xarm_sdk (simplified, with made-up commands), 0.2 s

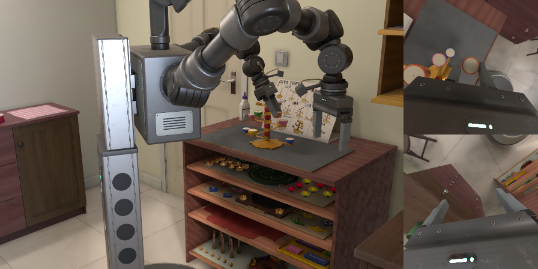R 382 -495 271, 0 0 -100, 0 100 0, 110. L 541 112 187, 34 -38 -86, -74 -67 0, 36. Base. Camera -263 -1435 619, 29 91 -29, 95 -30 -2
right.set_servo_cartesian([381.7, -494.9, 270.7, 179.9, 0.0, -180.0])
right.set_gripper_position(850)
left.set_servo_cartesian([541.4, 111.8, 186.6, -179.9, -30.5, -47.9])
left.set_gripper_position(282)
base.move(0.0, 0.0, 0.0)

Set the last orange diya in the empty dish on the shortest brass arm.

right.set_servo_cartesian([381.6, -494.7, 270.8, 180.0, 0.0, -180.0])
left.set_servo_cartesian([524.4, 161.7, 216.7, -180.0, -30.3, -47.9])
left.set_gripper_position(252)
